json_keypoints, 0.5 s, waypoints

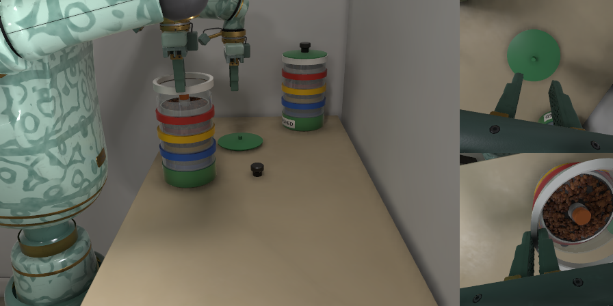R 322 91 1077, 1 -1 -100, 0 100 -1, 8. L 441 370 1002, -2 0 -100, -6 100 1, 35. Base. Camera 432 -853 1324, -1 92 -40, 100 -1 -4
{"right": {"points": [320.5, 92.1, 1196.8, 321.7, 77.5, 1076.9, 321.7, 105.2, 1076.7]}, "left": {"points": [443.1, 369.9, 1121.9, 439.4, 398.0, 1002.1, 442.9, 342.9, 1001.8]}, "base": [0.0, 0.0, 0.000]}

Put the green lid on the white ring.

{"right": {"points": [320.3, 91.8, 1195.6, 321.4, 78.7, 1075.7, 321.4, 103.8, 1075.5]}, "left": {"points": [442.0, 368.6, 1022.2, 441.5, 396.8, 902.3, 441.5, 341.5, 902.0]}, "base": [-0.1, 0.0, 0.000]}
